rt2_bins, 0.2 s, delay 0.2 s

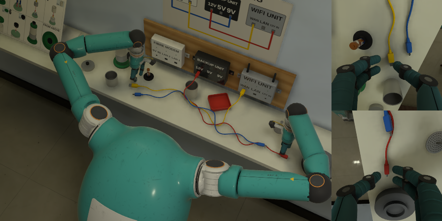R 426 -406 64, 1 -5 -100, 100 2 1, 21, tips 0 -19 146, 12 18 146, -12 18 147. L 470 293 68, -1 5 -100, -99 -17 0, 23, tips 0 20 146, 12 -19 146, -12 -19 147. Base. Camera -583 -409 1567, 51 27 -81, 47 -88 0

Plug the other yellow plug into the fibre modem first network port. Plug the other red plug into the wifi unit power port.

0 128 128 128 128 128 128 213 128 128 128 128 128 128 128 128 128 126 128 126 127 130 138 210 128 128 128 128 128 128 128 128 128 128 128 128
